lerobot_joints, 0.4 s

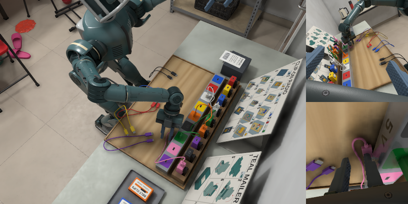R joints 118 32 -125 81 -89 89 -62, 561 -306 32, 12 -46 -88, 97 24 1, 25. L joints 110 58 -86 61 -11 96 -105, 477 287 305, -7 -98 -19, -77 18 -61, 110. Torso joints 204. Base. Camera 774 -768 1081, -29 47 -84, 85 52 0
{"right_j1.pos": 118.0, "right_j2.pos": 32.1, "right_j3.pos": -124.7, "right_j4.pos": 81.3, "right_j5.pos": -88.9, "right_j6.pos": 88.9, "right_j7.pos": -62.0, "right_grip.pos": 22, "left_j1.pos": 110.3, "left_j2.pos": 58.4, "left_j3.pos": -85.7, "left_j4.pos": 60.8, "left_j5.pos": -10.7, "left_j6.pos": 96.2, "left_j7.pos": -105.1, "left_grip.pos": 100, "t1.pos": 204.4, "forward.pos": 0.0, "left.pos": 0.0, "turn_left.pos": 0.0}

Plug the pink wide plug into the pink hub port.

{"right_j1.pos": 119.6, "right_j2.pos": 34.5, "right_j3.pos": -124.9, "right_j4.pos": 86.9, "right_j5.pos": -89.2, "right_j6.pos": 89.4, "right_j7.pos": -59.1, "right_grip.pos": 22, "left_j1.pos": 110.3, "left_j2.pos": 58.4, "left_j3.pos": -85.7, "left_j4.pos": 60.7, "left_j5.pos": -10.7, "left_j6.pos": 96.2, "left_j7.pos": -105.1, "left_grip.pos": 100, "t1.pos": 204.3, "forward.pos": 0.0, "left.pos": -0.1, "turn_left.pos": 0.0}
